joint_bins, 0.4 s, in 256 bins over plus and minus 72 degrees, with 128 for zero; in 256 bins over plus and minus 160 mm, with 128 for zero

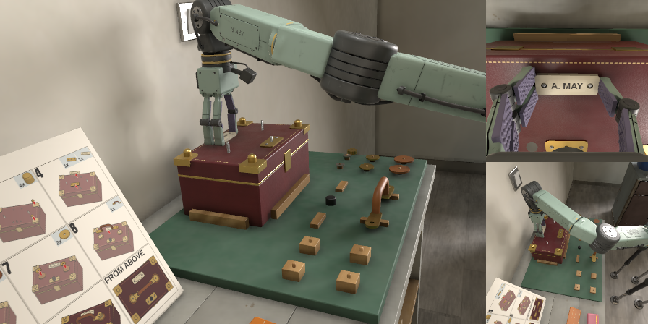R joints -39 107 85 63 77 102 151, 845 64 958, 1 0 -100, 4 -100 0, 73. Torso joints 591. Camera 333 851 1223, 48 -81 -34, -87 -48 -8

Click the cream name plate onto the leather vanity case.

128 128 128 128 128 128 128 176 129
